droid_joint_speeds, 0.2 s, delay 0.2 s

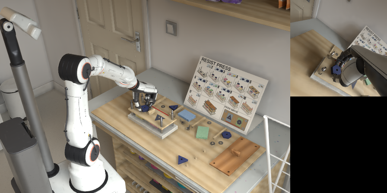R joints -30 2 127 -46 24 50, 532 242 100, 0 0 -100, 99 15 0, 38, tips 22 37 176, 34 97 178, 9 96 178, -14 61 80, -31 59 72. Torso joints 495. Base. Camera -289 -1033 1185, 45 69 -56, 82 -58 -5

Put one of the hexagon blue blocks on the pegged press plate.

[0.00, -0.02, -0.02, 0.06, 0.03, -0.08, 0.83, 0.000, 0.000, 0.000, 0.000, 0.000, 0.000, 0.000, 0.000, 0.000, 0.000, 0.000, 0.000, 0.000, 0.000, 0.000, 0.000, 0.000, 0.000, 0.00]
